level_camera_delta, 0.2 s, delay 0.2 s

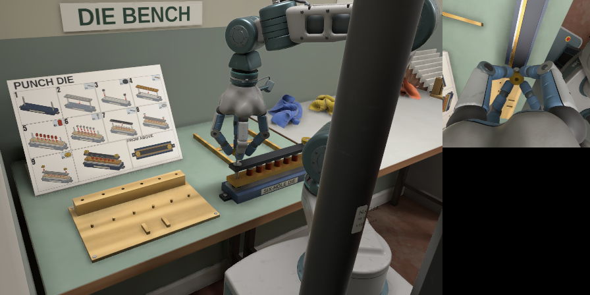R 56 386 773, -1 100 0, 4 0 -100, 25, tips 0 -21 156, 22 0 157, 0 23 156, -22 0 156. Base. Camera 514, 2 44 90, 100 -4 0

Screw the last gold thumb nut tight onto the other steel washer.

R499502500500500500486t500503499i491499497m500496498r507499497 B500500500
